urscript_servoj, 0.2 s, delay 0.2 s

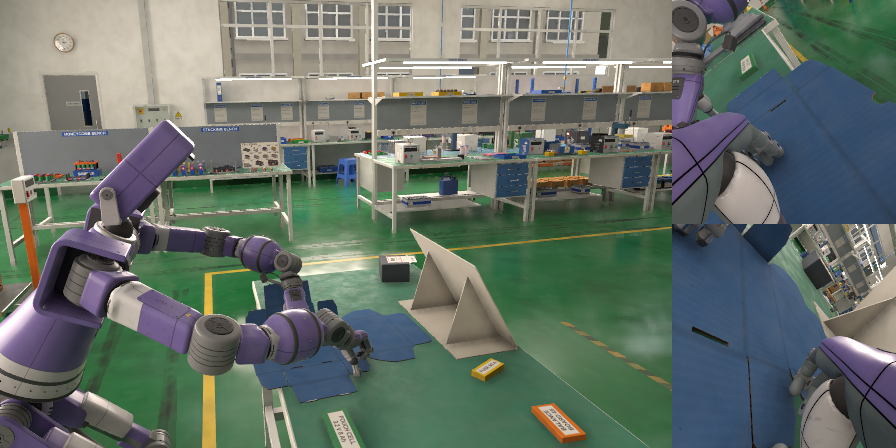R joints 98 38 -76 68 86 -34 -45, 693 -168 2, 36 -7 -93, 49 86 13, 31, tips 13 15 108, 16 78 108, 6 43 74, -10 40 66. L joints 103 34 -83 81 105 -56 -52, 548 43 15, 2 -4 -100, -4 100 -4, 96, tips 15 13 123, 21 -105 124, 5 -105 126, -12 -107 121. Torso joints 346. Base. Camera 332 -1288 691, 25 94 -24, 97 -26 -2
servoj([1.7025, 0.6667, -1.3298, 1.1822, 1.5015, -0.5932, -0.7846]) # right
rq_move(173) # right
set_thumb([0.013, 0.015, 0.108]) # right
set_index([0.016, 0.078, 0.108]) # right
set_middle([0.006, 0.043, 0.074]) # right
set_ring([-0.010, 0.040, 0.066]) # right
servoj([1.8029, 0.5944, -1.4525, 1.4111, 1.8306, -0.9712, -0.9133]) # left
rq_move(0) # left
set_thumb([0.015, 0.013, 0.123]) # left
set_index([0.021, -0.105, 0.124]) # left
set_middle([0.005, -0.105, 0.126]) # left
set_ring([-0.012, -0.107, 0.121]) # left
set_torso([0.346])
set_base([0.000, 0.000, 0.0000])

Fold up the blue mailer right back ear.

servoj([1.7180, 0.6890, -1.3313, 1.2184, 1.5539, -0.5721, -0.8024]) # right
rq_move(181) # right
set_thumb([0.019, 0.018, 0.106]) # right
set_index([0.016, 0.077, 0.107]) # right
servoj([1.7988, 0.5707, -1.4773, 1.3818, 1.8085, -0.9771, -0.9001]) # left
set_thumb([0.016, 0.010, 0.124]) # left
set_middle([0.000, -0.113, 0.126]) # left
set_ring([-0.013, -0.106, 0.122]) # left
set_base([0.000, 0.000, 0.0001])
